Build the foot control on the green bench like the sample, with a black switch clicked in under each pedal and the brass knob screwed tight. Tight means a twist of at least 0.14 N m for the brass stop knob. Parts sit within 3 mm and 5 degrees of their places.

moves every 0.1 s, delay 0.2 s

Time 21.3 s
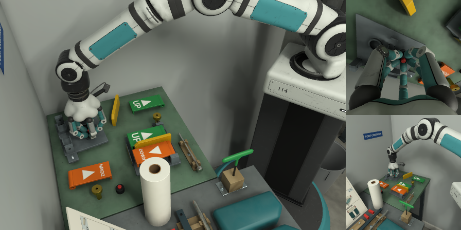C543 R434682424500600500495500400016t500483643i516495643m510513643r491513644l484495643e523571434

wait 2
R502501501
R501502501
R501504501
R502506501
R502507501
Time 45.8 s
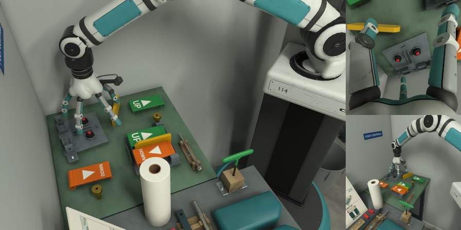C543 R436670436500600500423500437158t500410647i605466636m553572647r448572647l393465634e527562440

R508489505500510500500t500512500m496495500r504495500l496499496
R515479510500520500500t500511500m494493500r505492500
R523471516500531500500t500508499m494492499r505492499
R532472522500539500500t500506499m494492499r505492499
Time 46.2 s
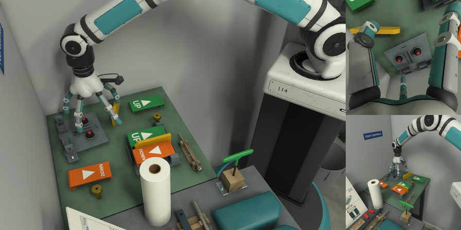C543 R438667438500600500416500446150t500420647i608465634m550568647r451568647l391465633e530557441

R540482528500543500500t500505500m494492500r506492500
R544492531500543500500t500505500m494491500r506492500
R546498532500543500500t500505500m493491500r507491500
R545504531500544500500t500506500m493491500r507491500
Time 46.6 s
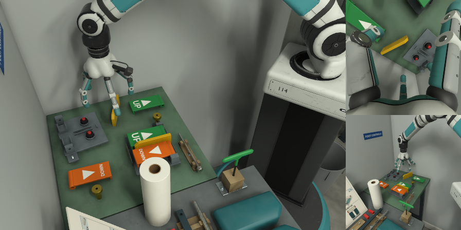C543 R455658450500600500401500512125t500429647i608465633m541557647r459557647l391465633e542542446

R542513530500546499500t500507500m493491500r506491500
R536524525500545499500t500508500m493491500r506491500
R528535519500542500500t500508500m493490500r507491500
R520535513500535500500t500508500m494491500r507491500
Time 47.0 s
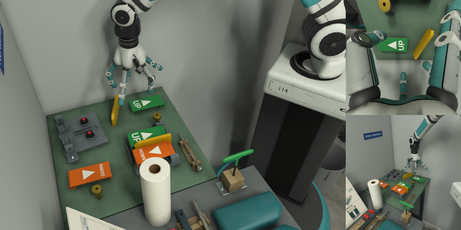C543 R472662462500600500425500566104t500436647i608465633m534547646r466547647l391465633e550535451

R513526508500524500500t500508500m497496500r503496500
R507514505500514500500t500509500m498496500r503496500
R503505502t500510500
Rt500505500m499498500
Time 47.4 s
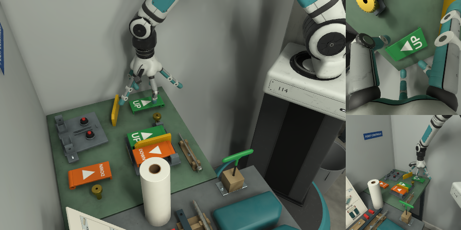C543 R479676468500600499465500594082t500448647i608465633m528538647r472539647l391465633e547538454

Rt500501500
Rt500505499i504499497m496495499r504495499l497499497
Rt500502500i505498496m499500500r500500499l496499496
Rt500504499i503499497m498498499r502498499l497499497
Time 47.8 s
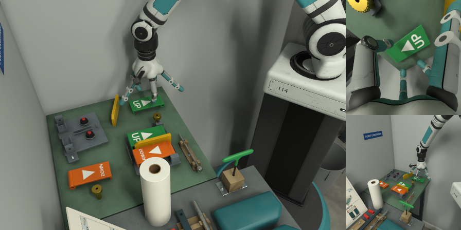C543 R479676468500600500465500594076t500453647i608465633m527536647r473537647l391465633e547538454

Rt500499500i502499498m501502500r499502500l496499496
Ri502499498
Rt500499501
hold
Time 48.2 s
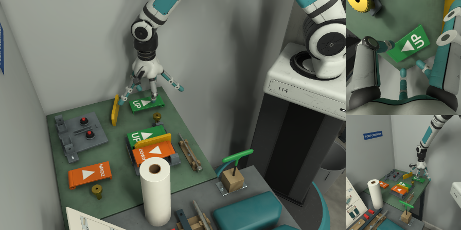C543 R479676468500600500465500594072t500455646i612464630m525535646r475536646l391465633e547538454

R501502499
R501508499
R500513499
R500516500501500500500
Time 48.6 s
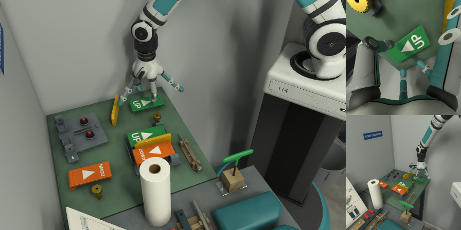C543 R479678468500600500465500594073t500455647i613463629m526536646r474536646l391465633e546539454

R500515500
R500512499
R502508499
R502503500
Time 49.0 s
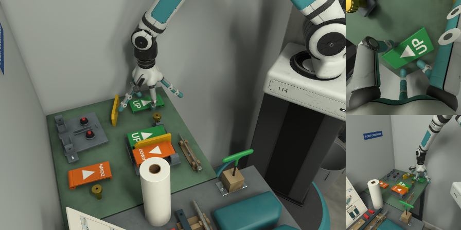C543 R479685468500600500465500594073t500455647i613463629m526536646r474536646l391465633e542543455

hold
hold
Rt500504500m499498501r501498501
Rt500507500m497495501r503495501
Rt500510500m495492500r505492500
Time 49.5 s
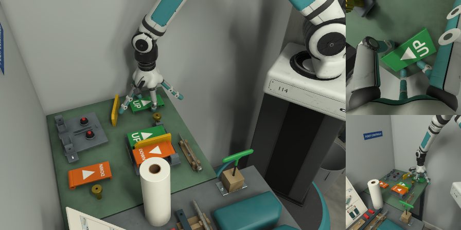C543 R479686468500600500465500594073t500455647i613463629m526536646r474536646l391465633e542543455

Rt500506500m497495500r503495500
Rt500501499m499499499r501499499
Rt500514495i498501502m493490496r507490496l498499498
Rt500527487i495502504m486481490r514480490l501500500
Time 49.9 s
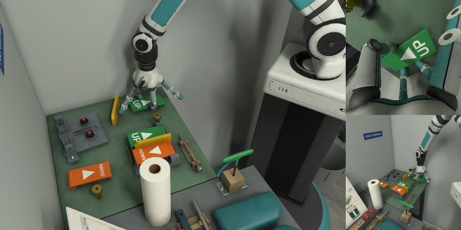C543 R479686468500600500465500594062t500462647i613463629m523532647r477532647l391465633e542543455

Rt500534482i493502506m482474486r518474486l504501503
Ri494502505l505501504
Rt500533482i494502505m485474487l504501503
Ri494502505m487474487r513474487
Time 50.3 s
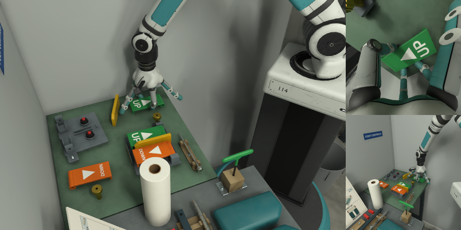C543 R479686468500600500465500594056t500464646i608465634m519531646r481531646l396466637e542543455

Ri494502504m488474487l501500501
Ri494502504r512473487
R501495500
R501489500i495502503m489473487r511473487
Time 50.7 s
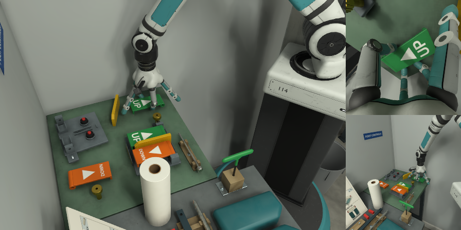C543 R479686468500600500465500594056t500464646i600467639m519530646r481530646l400467640e542543455

R501481499
R500473497500498500500
R500476495500488500500i496501502m490473487r510473487l501500501
R500488492500472500500
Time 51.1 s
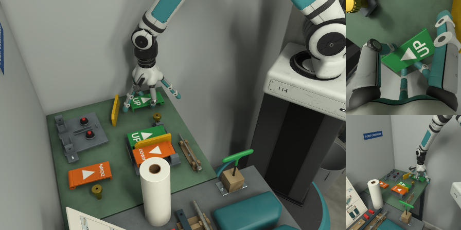C543 R479680467500600500465500594056t500464646i595469643m519530646r481530646l400467640e546539454

R499498491499465500500
R500503491499468500500i498501501m490472487r510472487
R500509493500477500500
R500517496
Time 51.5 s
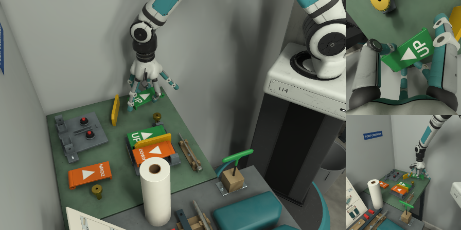C543 R479676464500600500430500572056t500464646i592470644m519530646r481530646l402468641e547538452

R500518498500498500500i498500501m491472488r509472487
R501514499
R501510500
R502508500m492472487r508472487
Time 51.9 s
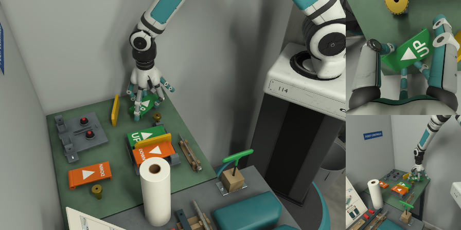C543 R478683462500600500420500560056t500464646i590471645m520530646r481530646l402468641e543542452

R502504500
R501501500
Rm493472488r507472488
hold
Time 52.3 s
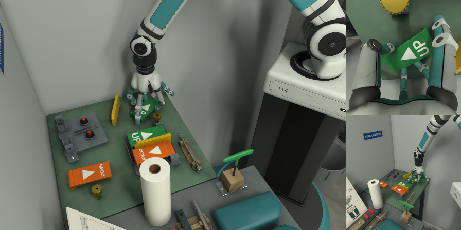C543 R479686462500600500421500561056t500464646i589471645m520530646r481530646l402468641e541543453

hold
Rt500518493m494487495r506487495
Rt500501500m499500500r501500500l499500500
Rt500499500m501500500r499500500
Rm501500500r499500500
Rm501500500r499500500
Rt500500499l501500501
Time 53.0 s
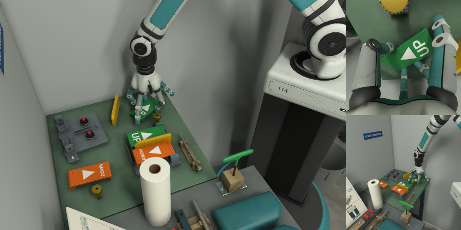C543 R478686462500600500421500561060t500461647i589471645m521532646r480532646l402468641e541543453

Rt500496500i502500499m503504500r497504500l500500501
Rt500493500i512496493m506506500r494506500l493498495
Ri516495490m505505500r494505500l490497492
Rt500498500i516495489m503502500r497502500l492498494
R501496500i512496491r499500500l496499497
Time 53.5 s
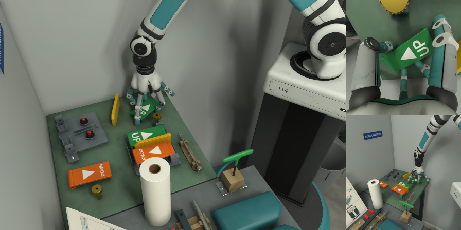C543 R478686462500600500421500561071t500456646i596469642m524536646r476536646l399467639e541543453

R501490500i508497493l496499497
R501482499l496499496
R500474499i502500498l496499496
R497477497500507500500t500496500i504499496m503503500r497503500
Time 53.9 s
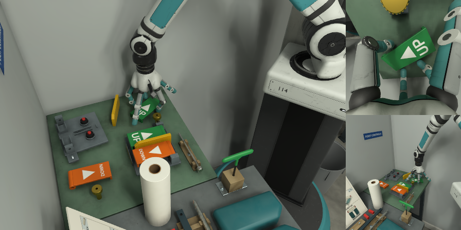C543 R478682462500600500421500561074t500455646i610464632m526537646r474537647l393465634e543541452

R494488495500520500500t500493500i504499496m505506500r495506500l497499497
R493497494500524500500t500492500m505506500r495506500
R494500495500518500500t500495500
R496500497500511500500
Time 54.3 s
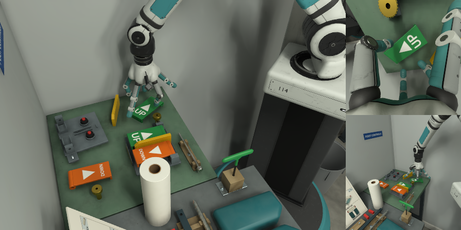C543 R476676461500600500434500575084t500450646i610464632m529540646r471540647l394466635e545539451

hold
hold
hold
hold
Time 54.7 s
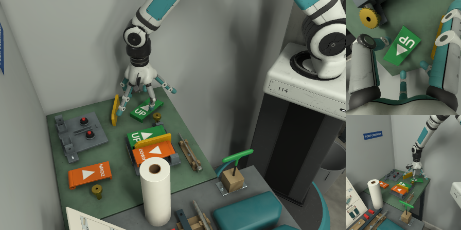C543 R475676460500600500445500583091t500446646i609465632m531543646r469543646l394466636e545540450

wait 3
R501504500
R501511500
R501515500
R501515500
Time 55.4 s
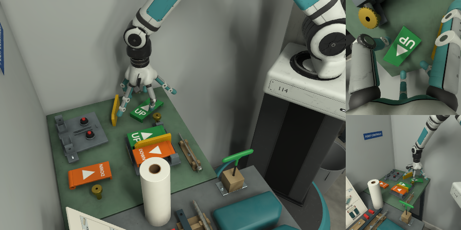C543 R475679460500600500445500583091t500446646i609465632m531543646r469543646l394466636e543541451

R501513500
R501510499
R501505499
hold
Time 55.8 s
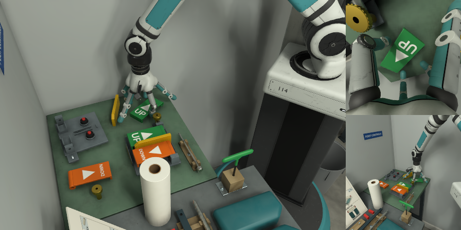C543 R475685459500600500445500583091t500446646i609465633m531543646r469543646l394466636e540544451

hold
R501499500t500503500m498497500r502497500l493497493
Rt500507500m496495500r504495500
Rt500510500m494492500r506492500
Rt500511500m493491500r507491500
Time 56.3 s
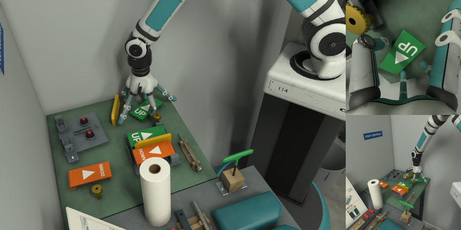C543 R475685459500600500445500583085t500449646i609465633m530541646r470541647l393465634e540545451

Rm493490500r507490500
Rt500497500m493491500r499501500
Rm493491500
Rm493491500
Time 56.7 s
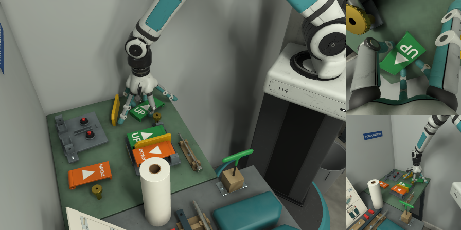C543 R475685459500600500445500583066t500457647i609465633m522530647r475535647l392465633e540545451

Rt500505499m499498499r503496499
Rt500515496i501500499m496495496r508489497l498500498
Rt500522493i498501502m493490493r512483494l501501501
Rt500521493i496501504m491486492r511484494l503501503
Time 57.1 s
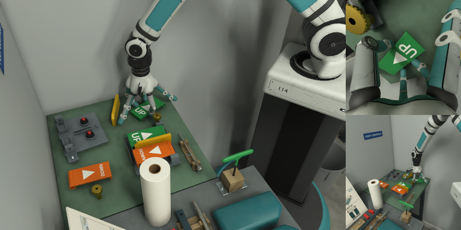C543 R475685459500600500445500583058t500458646i608465633m516525645r477533646l393465634e540545451

Rt500521493i495501504m492484492l504501503
Ri495501504m493483493l504501503
Ri495502503
Rl504501503
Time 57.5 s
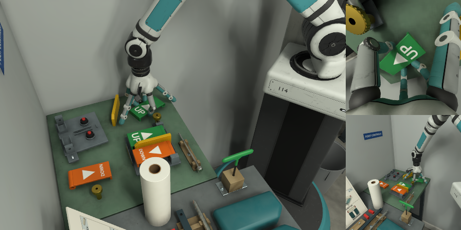C543 R475685459500600500445500583055t500459646i604466637m515525645r480531645l397466638e540545451

Ri497501502m494483492l502501501
R501494500i494502504
R501486500
R499478498500495500500i496501502m495483492l498499499
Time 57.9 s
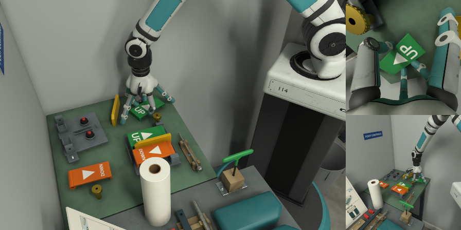C543 R475684459500600500445500583055t500459646i597469642m515524645r480531645l403469642e540544451

R495472495500487500500
R489472490500476500500
R483478484500462500500t500522492i498501501m495482492r506487495
R478486480500453500500
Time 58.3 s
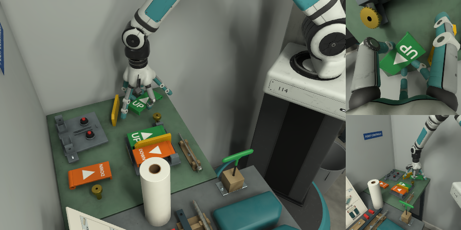C543 R472674457500600500429500570055t500459646i594469643m516524645r481531645l401468641e544540449

R476492478500451500500i497501501
R475495478500451500500
R475498477500451500500i497501501m495482492r505487496
R474499477500450501500
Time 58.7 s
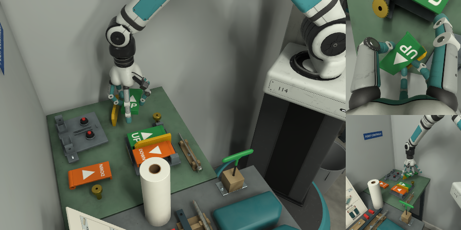C543 R461670448500600500400500504055t500459646i591471644m516524645r481531645l401467640e541543445

R475499477500450501500
R475498477500451500500
R475499478500451500500
R475500478500451501500
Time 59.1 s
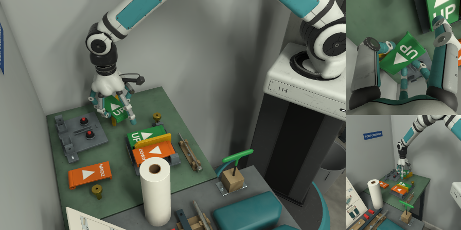C543 R449670437500600500425500433055t500459646i589471645m516524645r481531645l401467640e534551440

R476501478499451501500m496482492r504487496
R477503479500452500500
R479506481500456500500
R483506484500464501500
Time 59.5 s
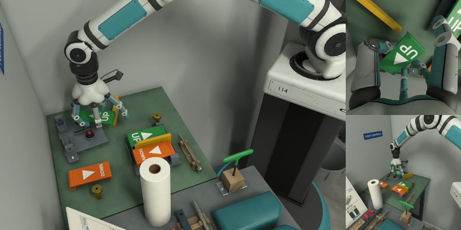C543 R438671427501600500491500400055t500459646i589471645m516524645r481531645l401467640e528561436

R489504490500475501500r503488496
R495501494499486501500
hold
R500498500500499501500
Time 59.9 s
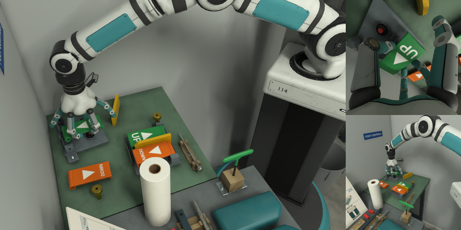C543 R432674422500600500531500405055t500459646i589471645m516524645r480531645l401467640e525568433

hold
R501499500t501523491r502488496
hold
hold
hold
